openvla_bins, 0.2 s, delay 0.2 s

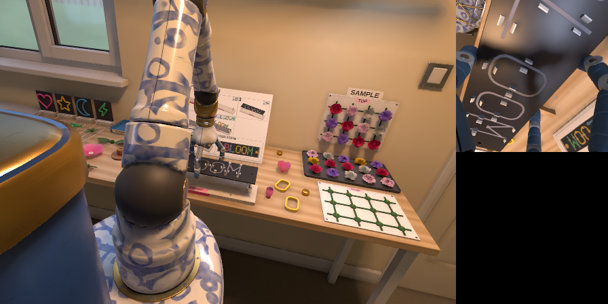R -87 38 887, -8 87 49, 21 -47 86, 118, tips 0 -76 146, 52 35 148, -51 35 148. Base. Camera 550, 8 -87 -48

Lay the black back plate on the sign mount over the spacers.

128 129 129 128 128 128 186 128 128 128 128 128 128 128 128 128 128 128 128
